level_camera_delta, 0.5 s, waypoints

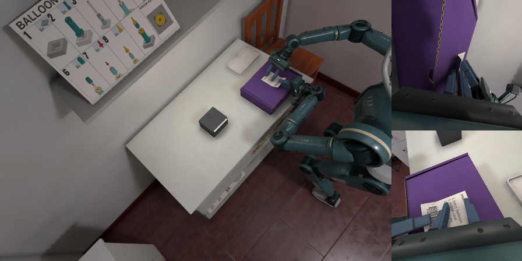R 188 1157 858, -53 76 -38, -59 -1 81, 35. L 243 1156 811, -67 34 66, -25 -94 24, 6. Base. Camera 1247, -18 88 43, 98 20 0

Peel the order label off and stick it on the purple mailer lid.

R500507500500500499501 L513495482500500500507 B500500500
